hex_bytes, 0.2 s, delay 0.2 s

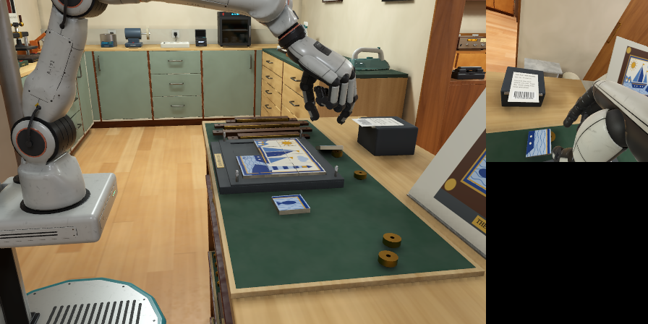R 205 229 920, 8 98 20, 91 1 -42, 24, tips 21 35 176, 22 98 178, 8 62 106, -14 57 94, -30 55 85. Base. Camera 346, 0 36 93, 100 -1 0

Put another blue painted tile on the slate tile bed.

880835899863796601D27800800800800800800800800800800800800800800800800800800
